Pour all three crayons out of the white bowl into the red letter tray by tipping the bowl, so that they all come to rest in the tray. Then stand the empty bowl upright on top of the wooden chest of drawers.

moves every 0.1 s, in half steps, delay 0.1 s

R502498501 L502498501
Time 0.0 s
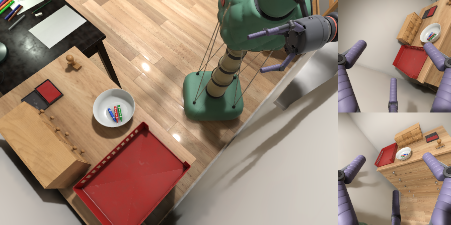C569 R509612456452511413412496548102e574528530 L558597333404515478486542590102e608512389

L487512501500502493500
L461534501499504483492
L431560502500506471500
L411578504500508464486
L399588505499510458500
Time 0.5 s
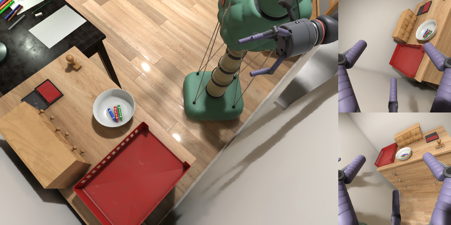C569 R508612456452511413412496548102e573528530 L549605333406527481494543590092e610513388

L393592506498510456490
R504496501 L390592506499510454500
L389592508498510456494
L391588509495508456500
L394584509494508458494
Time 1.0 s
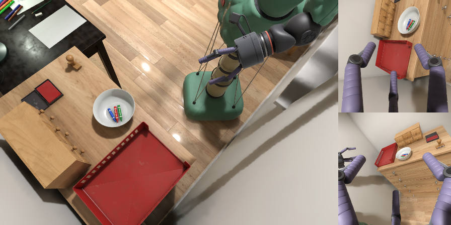C569 R509612456452511413412496548102e574528530 L527624334417554487514543589076e608517377

L398580509493506460500
L401578509494506462494
L404578508493504464500
L405578506492504466494
L407578506492502466500
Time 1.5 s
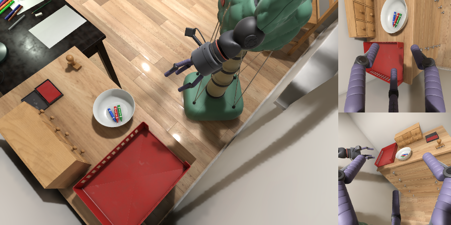C569 R509612456452511413412496548102e574528530 L506640335433573487528541587057e594526367

L408578504490502467500
L411580504490502467500
L413584500489502469500
L418588496489500469500
L423592492489498469500
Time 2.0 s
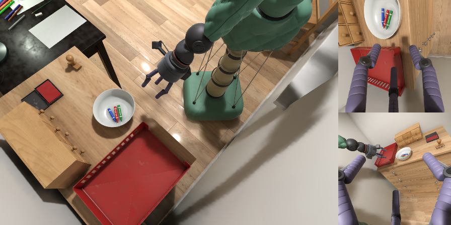C569 R509612456452511413412496548102e574528530 L488657335451585483539539584057e574541363

L433590489490498472500
L447586486490498475500
L464566488492498480500
L483538493
hold
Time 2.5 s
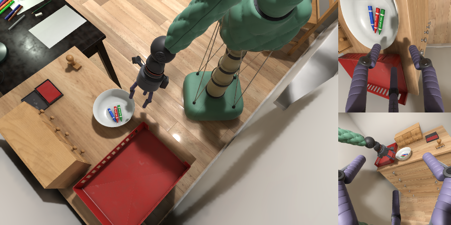C569 R508612455452511413412496548102e574528530 L477673332466591478544536582057e558555361

hold
hold
hold
hold
hold
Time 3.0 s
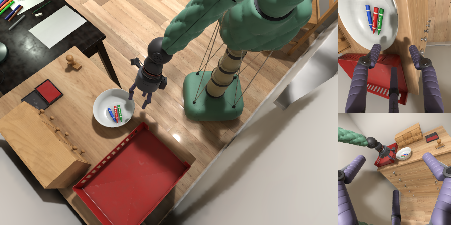C569 R509612456452511413412496548102e574528530 L477674332466591477544537582057e557555361

L503494502
hold
hold
hold
hold
L491518496
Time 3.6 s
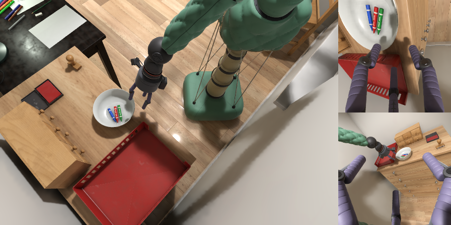C569 R509612456452511413412496548102e574528530 L477674332466591477544537582057e558555361

L481540490
L474562485
L472570484500502500460
L476564486500502500460
L480554487500500500460
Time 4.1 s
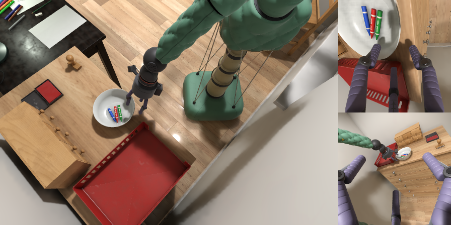C569 R508612456452511413412496548102e574528530 L472685329467592478545536582057e551565359

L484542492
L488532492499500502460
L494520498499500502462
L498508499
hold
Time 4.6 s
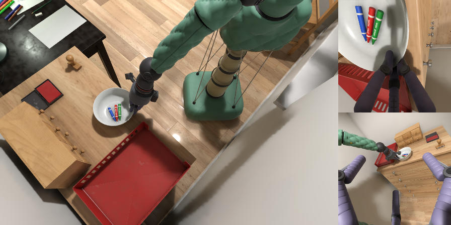C569 R509611456452511413412496548102e574528530 L470691328466591477544537582007e548571358

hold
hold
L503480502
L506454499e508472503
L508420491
